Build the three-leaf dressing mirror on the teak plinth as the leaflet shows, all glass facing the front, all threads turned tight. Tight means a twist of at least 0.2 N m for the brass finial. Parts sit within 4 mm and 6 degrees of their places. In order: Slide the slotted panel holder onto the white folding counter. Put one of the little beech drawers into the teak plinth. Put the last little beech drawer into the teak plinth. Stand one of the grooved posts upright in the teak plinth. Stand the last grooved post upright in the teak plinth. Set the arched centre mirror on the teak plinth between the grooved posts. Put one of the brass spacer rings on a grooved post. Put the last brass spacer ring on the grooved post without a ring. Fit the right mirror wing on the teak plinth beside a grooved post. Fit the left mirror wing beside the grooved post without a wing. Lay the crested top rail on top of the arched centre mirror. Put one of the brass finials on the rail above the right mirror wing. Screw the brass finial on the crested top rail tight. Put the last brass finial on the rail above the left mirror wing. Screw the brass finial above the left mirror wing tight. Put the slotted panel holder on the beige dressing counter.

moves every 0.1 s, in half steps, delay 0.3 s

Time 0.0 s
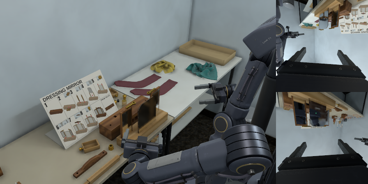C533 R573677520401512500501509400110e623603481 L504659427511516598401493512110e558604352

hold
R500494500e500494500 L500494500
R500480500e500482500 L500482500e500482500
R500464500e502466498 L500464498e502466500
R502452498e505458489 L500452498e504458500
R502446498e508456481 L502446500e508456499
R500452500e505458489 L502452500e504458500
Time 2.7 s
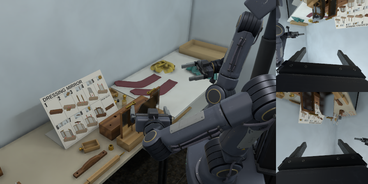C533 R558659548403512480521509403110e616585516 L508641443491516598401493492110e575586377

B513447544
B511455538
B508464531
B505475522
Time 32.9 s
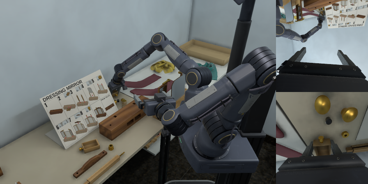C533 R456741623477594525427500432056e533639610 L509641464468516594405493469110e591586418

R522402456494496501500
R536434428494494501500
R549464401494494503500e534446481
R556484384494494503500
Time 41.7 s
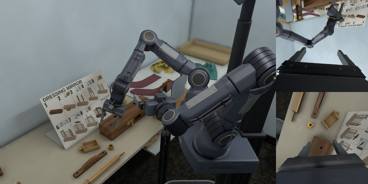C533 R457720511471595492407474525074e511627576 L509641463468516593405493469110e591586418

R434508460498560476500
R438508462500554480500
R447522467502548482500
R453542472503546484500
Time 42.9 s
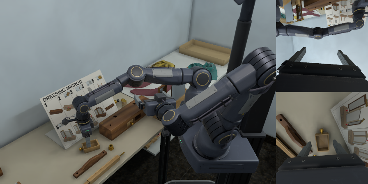C533 R431733494500600500458500591074e496658535 L509641463468516594405493469110e591586418

R500498504
hold
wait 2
R502528502
R500554502
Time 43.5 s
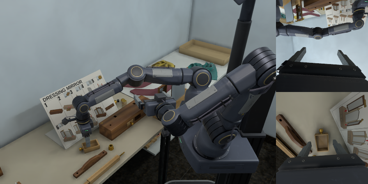C533 R431733494500600500458500591074e496658535 L509641463468516594405493469110e591586418

R500560504
R500550502
R502528502
hold
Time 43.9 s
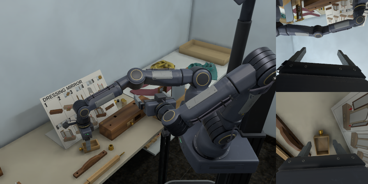C533 R430741494500600500458500591074e495662534 L509641463468516594405493469110e591586418

hold
hold
R502498502498500500460
R502498502498500500460
R502498502500500500460
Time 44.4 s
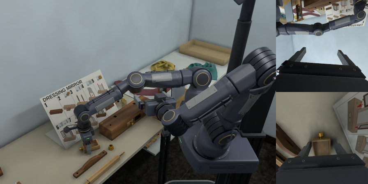C533 R430746494500600500458500591074e496667533 L509641463468516594405493469110e591586418

hold
R502498502500500500460
R502498502500500500490
R502498502500500500490
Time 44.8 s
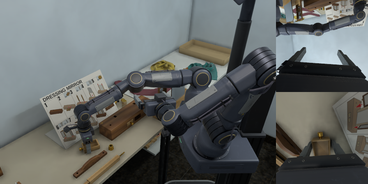C533 R430746494500600500458500591059e496666533 L509641463468516594405493469110e591586418

R502498500500500500490
hold
hold
hold
hold
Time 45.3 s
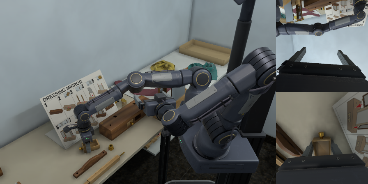C533 R430746494500600500458500591055e496667533 L509641463468516594405493469110e591586418

hold
R502470502
R504442504500498502500
R521424506498488504500e499436552
R541418508497478506500e503420576
R559422513497470510500e514408587
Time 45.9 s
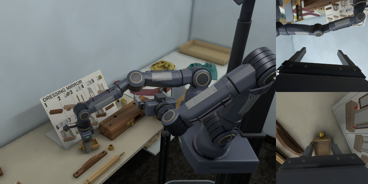C533 R430742494500600500458500591055e495665533 L509641463468516594405493469110e591586418

R576438515497468512500e522414584
R584448516497464514500
R588448518499458516500
R592446520502454518500
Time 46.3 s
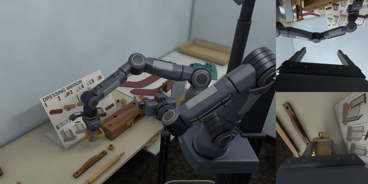C533 R440726496493600498443498582055e497648548 L509641463468516594405493469110e591586418

R594448521502452518500e552430563
R597452525504450518500e558434561
R595460529507450515500e559442553
R597466533509448513500e563446548
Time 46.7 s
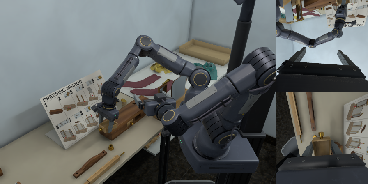C533 R461714501479598493418487556055e509625568 L509641463468516594405493469110e591586418

R600472539511448509500e565450546
R600478543513448505500e566456544
R601484547514446501500e568464542
R601490551516446497500e570470540
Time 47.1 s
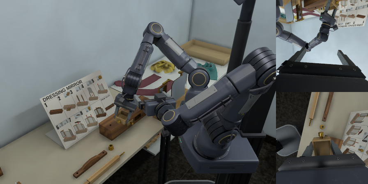C533 R479707507473596490407476526055e519616576 L509641463468516594405493469110e591586418

R599496553515448493500e568474538
R596506557515448489500e564482536
R590520564515450487500e558492537
R573538568513452485500
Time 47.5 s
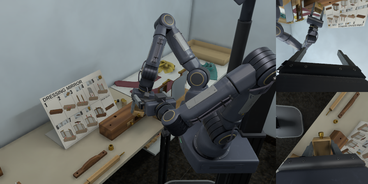C533 R500704517476597490404475485055e534607585 L509641463468516594405493469110e591586418

R538560567510454483500
R502580562508456481500
R472592549506460483500
R463594536505464487500
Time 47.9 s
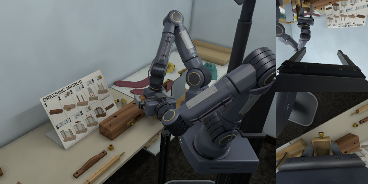C533 R518712533491599493417489445055e545608596 L510641463468516594405493469110e591586418

R474586521503472492500e437586516
R487574509502482496500e453570508
R496556502502492500500e466550501
R500536500
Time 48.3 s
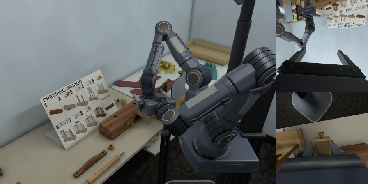C533 R512730541503600496432499427055e534622601 L509641463468516593405493469110e591586418

hold
hold
hold
hold
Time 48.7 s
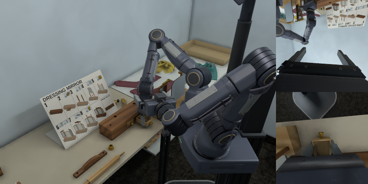C533 R511741542504600497437500423055e526634602 L509641463468516594405493469110e591586418

R502500500
hold
hold
hold
hold
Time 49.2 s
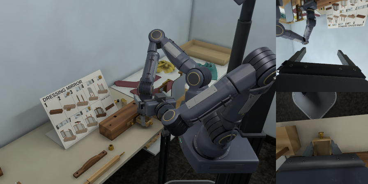C533 R511741542504600497436500423055e526634602 L509641463468516594405493469110e591586418

hold
R502498498
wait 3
R498498500
R494496501
R492496503
R492498505
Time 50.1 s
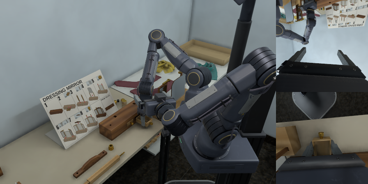C533 R511741541504600497436500423055e526634602 L509641463468516594405493469110e591586418

R495500507
R495500507500500502500
R496498504
hold
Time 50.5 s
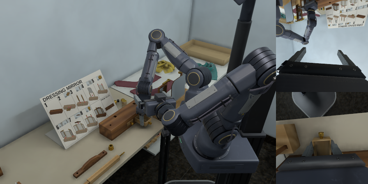C533 R509741542504600497436500423055e526634602 L509641463468516594405493469110e591586418

hold
R491502509502500504500
R480504518505500506500
R472502525505500506500
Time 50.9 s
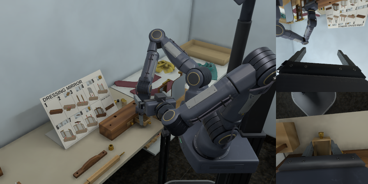C533 R508741543503600497436500423055e527634603 L509641463468516594405493469110e591586418

R470500525
R474500522502500502500
R480500518500500502513
R489498509
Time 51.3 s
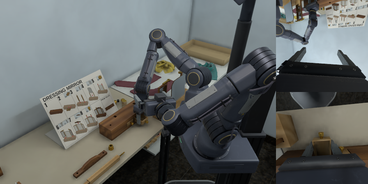C533 R504742547500600499436500423055e527634603 L509641463468516594405493469110e591586418

hold
hold
hold
hold
